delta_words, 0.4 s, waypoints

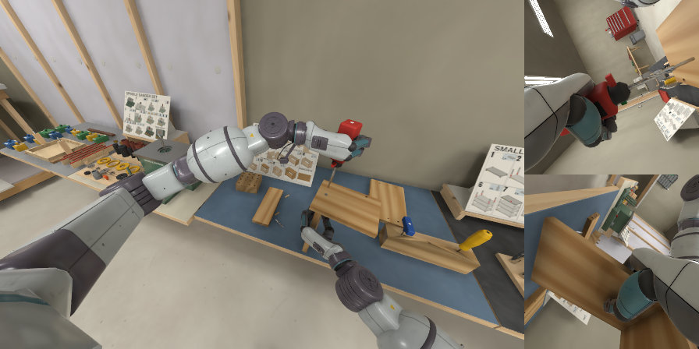R 209 515 417, 35 -2 94, -94 0 35, 12, tips 22 40 153, 28 72 155, 6 72 155. L 284 232 444, 92 6 39, -40 11 91, 0, tips 14 -55 141, 27 -39 131, 8 -43 97. Base. Head 22 38. Camera 1447, 0 62 79, 100 0 0

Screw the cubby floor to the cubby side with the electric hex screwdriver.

R left 1 down 2 near 1 tipaway 0 close 12t508540483i501474488m501488494 L left 1 down 18 tipaway 0t504479491i499504497m501504496 B500500500
